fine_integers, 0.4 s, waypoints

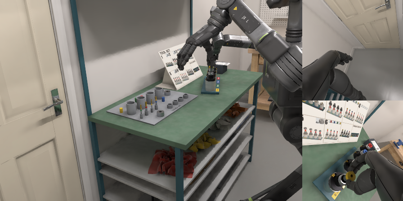R 287 -578 186, -1 -3 -100, 17 -98 3, 20, tips 15 29 124, 23 63 125, 6 65 125, -10 43 56, -22 42 51. L 406 291 423, 0 0 -100, -97 -25 0, 96, tips 15 12 123, 21 -106 124, 4 -106 125, -13 -107 122, -28 -104 102. Base. Camera 437 1245 668, 13 -92 -37, -99 -12 -5
28705,-57829,18558,31000,2665,-203,1973,1467,2883,12388,2326,6251,12497,624,6461,12547,-989,4270,5612,-2193,4214,5066,40557,29136,42264,-24780,19254,10,9600,1505,1199,12309,2110,-10567,12423,396,-10620,12530,-1254,-10690,12154,-2814,-10437,10222,0,0,0

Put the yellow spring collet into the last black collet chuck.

28725,-57769,16498,30999,2670,-198,475,1460,4191,11997,2240,5709,12338,596,5663,12240,-1011,4212,5602,-2142,4173,5089,40581,29148,42257,-24690,19374,-62,9600,1502,1198,12309,2111,-10564,12424,396,-10618,12530,-1256,-10691,12154,-2815,-10435,10223,20,26,2
